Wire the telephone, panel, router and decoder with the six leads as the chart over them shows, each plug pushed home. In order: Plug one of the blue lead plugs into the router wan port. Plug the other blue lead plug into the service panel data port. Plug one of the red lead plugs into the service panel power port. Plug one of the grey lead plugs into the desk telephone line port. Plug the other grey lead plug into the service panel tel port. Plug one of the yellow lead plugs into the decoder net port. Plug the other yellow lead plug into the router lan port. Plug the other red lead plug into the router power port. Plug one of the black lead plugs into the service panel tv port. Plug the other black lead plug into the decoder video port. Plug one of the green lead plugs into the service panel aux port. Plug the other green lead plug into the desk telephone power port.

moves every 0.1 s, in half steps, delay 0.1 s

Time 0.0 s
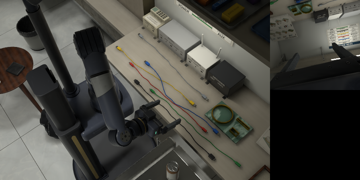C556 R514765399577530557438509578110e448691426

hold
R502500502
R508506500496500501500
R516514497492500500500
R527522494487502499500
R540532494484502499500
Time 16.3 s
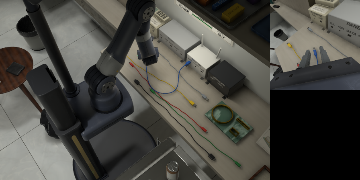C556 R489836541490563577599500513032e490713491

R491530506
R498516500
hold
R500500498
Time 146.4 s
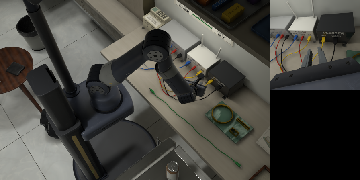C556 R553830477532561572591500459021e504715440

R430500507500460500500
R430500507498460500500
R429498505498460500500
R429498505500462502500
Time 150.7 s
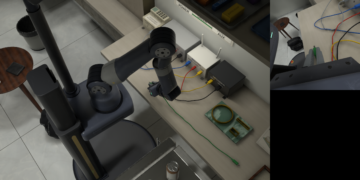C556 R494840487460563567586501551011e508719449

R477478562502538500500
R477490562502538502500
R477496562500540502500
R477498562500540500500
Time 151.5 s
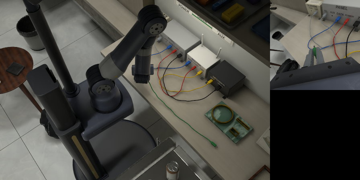C556 R485834514502563578600501496011e500714475

R499498564500540498500
R511498563500540498500
R523496560502540498500
R533496556502540500500
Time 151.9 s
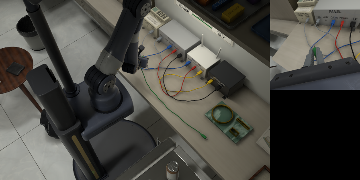C556 R484834528525563573595500467011e483714499

R540496555500540500500
R546496553500540500500
R550496551500540500500
R554498552500540500500
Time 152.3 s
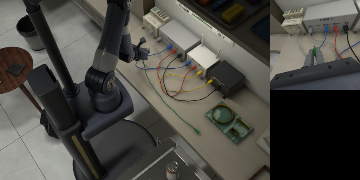C556 R492833540545563563581500442011e468712507

R554502552500536500500
R554508552500526500500
R551512546500516500500
R539512530
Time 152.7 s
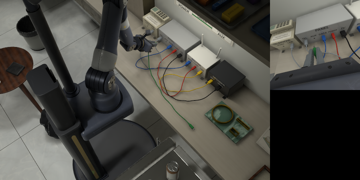C556 R504834552560563550564500423011e464713510

R524510517
R510502506
hold
hold
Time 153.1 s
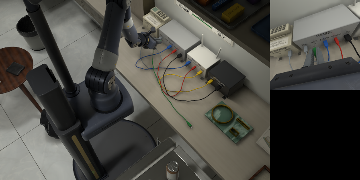C556 R510836557561563548561500421011e467716512

hold
hold
R501498496
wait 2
R500500498
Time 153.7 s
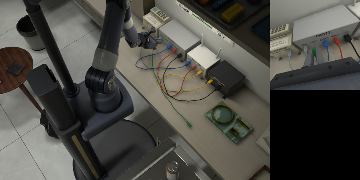C556 R510836556561563548561500421011e467716512

hold
R500500500
R502510502
R507524503
R514536507498502500500
R517538511
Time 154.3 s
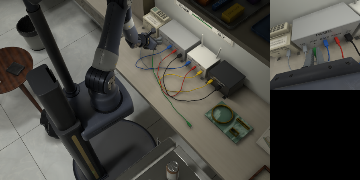C556 R510839557561563548562500421011e468719514

R517526511
R514508509
R512498508
R509498504
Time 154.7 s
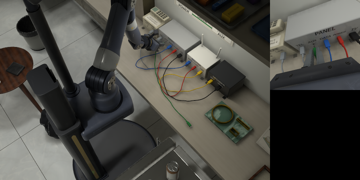C556 R514845560561564547561500421011e471724518

R509498504502500500500
R510498506
R512498508
R514498509502500498500
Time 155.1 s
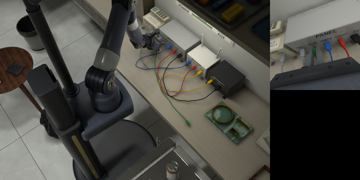C556 R515845561561563547561500421011e472724517

R515498511
R517498513
R522498516503500495500
R519498512505500495500
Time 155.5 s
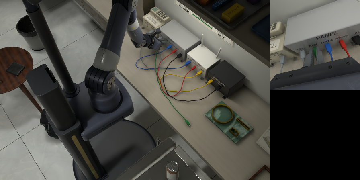C556 R517845562561564547561500421011e472725517

R519498514
hold
R512498510503500497500
R507498503502500500500
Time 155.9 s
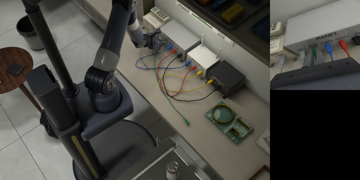C556 R517845562561563547561500421011e473725517

R502498500500500500500
R499498496
R497500497
hold
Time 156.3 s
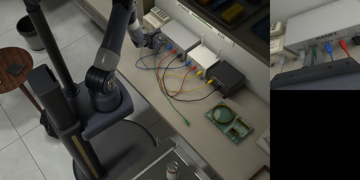C556 R517845562561563547561500421011e472725517

hold
R499498496498500502510
hold
hold
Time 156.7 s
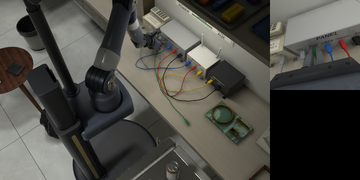C556 R517845562561563547561500421011e472725517

hold
R497494497
R494484493
R491468486502502500500
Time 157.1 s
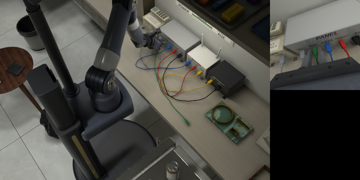C556 R516844562561564547561500421021e472724517

R486452472
R490446451500508500500
R498448423500520500500
R508464406500530500500
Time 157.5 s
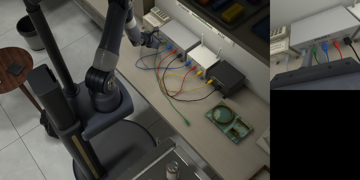C556 R514836556562564545559500419021e469716511

R518482404500536498500
R523494407500538498500
R523498409500540498500
R523500407500540500500
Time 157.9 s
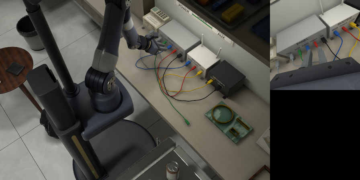C556 R517831536572563529537500407021e467710505

R523500407500540500500
R523500407500540498500
R521500406500540498500
R519500408500540500500
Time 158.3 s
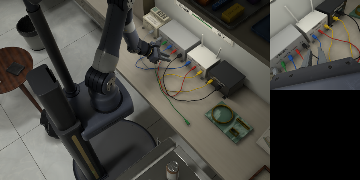C556 R522831516577563507509500400021e471710502

R519500406500540500500
R519500408500538498500
R519498408500540498500
R517498408498540500500
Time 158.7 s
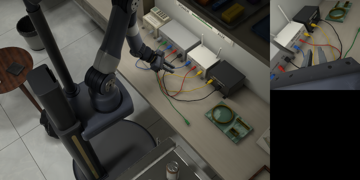C556 R526831496576563484480501402021e476710499

R517500408498540500500
R515500409500538498500
R515498409500538498500
R515498409500540500500
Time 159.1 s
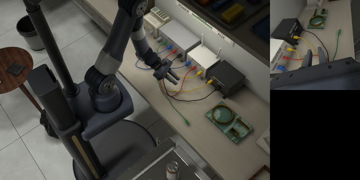C556 R530831477569562463452500412021e483710493

R515500409500540500500
R514500411498538500500
R515500409498538498500
R515508407500536498500
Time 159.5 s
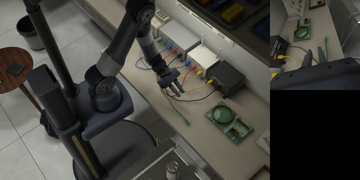C556 R533831457555562444429500430021e491710483

R517522406500532500500
R515536419500524500500
R511546446
R506544472500504500500
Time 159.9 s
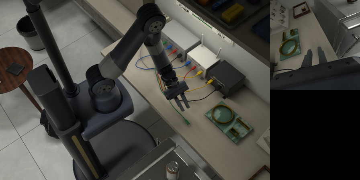C556 R537835438540562433414500448021e501715473

R504532489
R502518498
hold
hold
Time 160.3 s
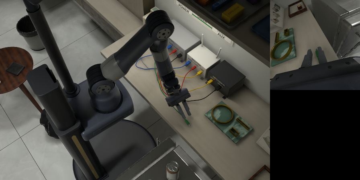C556 R538843434539562432413500450021e508722472

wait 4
R498500500
hold
hold
hold
R501504496
R503514493
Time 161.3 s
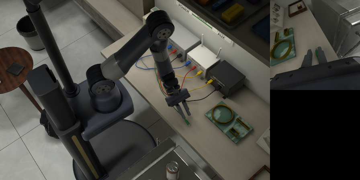C556 R538843434539562432414500450021e508722472

R504528491498500498500
R504538489
R502540491
R501534496
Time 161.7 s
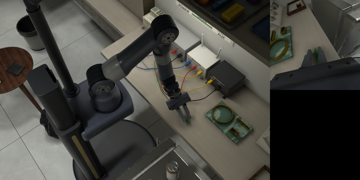C556 R539850432540561431413500450021e512728472

R500522498
R500510500
hold
hold
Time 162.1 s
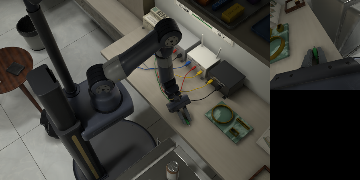C556 R539854432540561431414500450021e516733473

R498498498500500500479
hold
hold
hold
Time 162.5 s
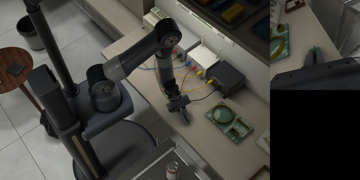C556 R539854432540561431414500450011e516733473

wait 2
R500488500
R498472500
R497450505
R493432514500496500500
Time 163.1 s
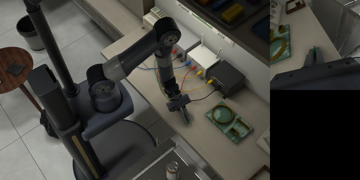C556 R539851432540561431413500450011e514730472

R484428538500490500500
R473436565500484500500
R466460587500476500500
R462484598500468500500
